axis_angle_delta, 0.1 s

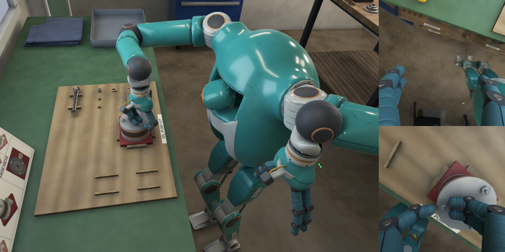R 381 -102 88, 0 1 -100, 46 -89 0, 20, tips 0 -19 129, 12 18 131, -12 18 131. L 233 399 265, 1 0 -100, 0 -100 0, 126, tips 0 75 145, 12 -74 147, -12 -74 147. Base. Camera 602 619 822, -36 -62 -69, -90 43 7

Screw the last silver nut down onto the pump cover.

right position: 0.0 0.0 1.6; gripper: 2.0; thumb: 0.0 0.0 0.1; index: 0.0 0.0 0.0; middle: 0.0 0.0 0.0
left position: 0.0 0.0 0.0
base: 0.0 0.0 0.0
